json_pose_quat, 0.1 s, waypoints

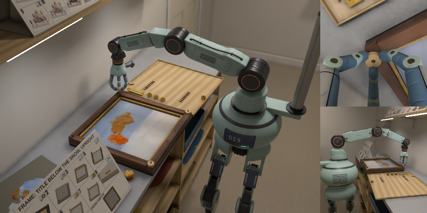R -26 -700 88, 3 -1 -100, 87 49 2, 23, tips 0 -19 146, 17 10 146, -17 10 146. Base. Camera 1343 142 1110, -74 -32 -59, -41 91 1
{"arm": {"position": [-0.026, -0.700, 0.088], "rotation": [0.015, 0.506, 0.863, 0.003], "gripper": 0.023, "thumb": [0.000, -0.019, 0.146], "index": [0.017, 0.010, 0.146], "middle": [-0.017, 0.010, 0.146]}, "base": [0.000, 0.000, 0.000]}

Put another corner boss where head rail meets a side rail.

{"arm": {"position": [-0.026, -0.700, 0.084], "rotation": [0.012, 0.506, 0.862, 0.001], "gripper": 0.008, "thumb": [0.000, -0.013, 0.143], "index": [0.007, 0.004, 0.141], "middle": [-0.007, 0.004, 0.141]}, "base": [0.001, 0.000, 0.000]}
